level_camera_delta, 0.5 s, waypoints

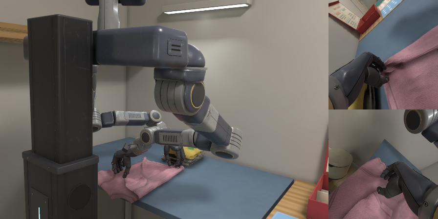R -166 450 1112, -14 98 10, -79 -17 59, 32, tips 15 24 125, 21 70 125, 4 70 125, -13 71 122, -27 73 109. L 61 456 1258, 7 100 0, -87 6 49, 22, tips 15 -28 125, 21 -64 125, 4 -65 125, -12 -64 122, -27 -65 110. Base. Camera 484, 1 16 99, 100 -4 0

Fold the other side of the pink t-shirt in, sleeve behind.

R500500500500500500501t500500500i500500500m500500500r500500500l500500500 L496498501510500518504t500501500i500497500m500498500r500497500l500496500
